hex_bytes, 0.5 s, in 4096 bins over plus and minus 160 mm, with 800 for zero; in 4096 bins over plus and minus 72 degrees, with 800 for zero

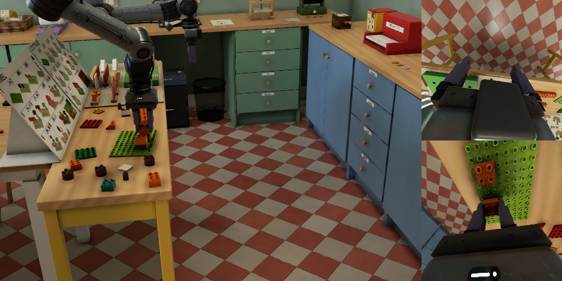R -235 579 1449, 0 100 0, -100 0 2, 31. L -99 495 2015, 0 100 0, 9 0 -100, 94. Base. Camera 1389, -2 40 92, 100 4 0

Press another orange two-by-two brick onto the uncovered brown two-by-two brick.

80080D806800800800C4E800800800800800800000800800800
